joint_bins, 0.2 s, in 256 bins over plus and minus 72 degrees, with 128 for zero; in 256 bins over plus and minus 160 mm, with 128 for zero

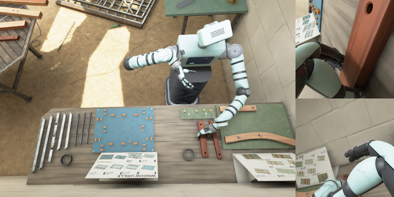R joints 75 90 -7 141 -114 72 -71, 376 -118 1271, 23 91 -35, 97 -25 -1, 81, tips 13 -10 103, 18 89 104, 3 90 105. L joints 74 29 -53 69 84 -54 -39, 664 5 866, 54 2 -84, -3 100 1, 42, tips 13 -11 104, 19 -65 105, 5 -65 105. Torso joints 199. Base. Camera 819 -346 2136, -36 -4 -93, 1 100 -5

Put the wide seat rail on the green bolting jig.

128 128 128 128 128 128 128 255 128 128 128 128 128 128 128 128 128 130 130 129 131 130 124 132 84 128 133 130 129 126 129 128 126 129 128 128 128 128
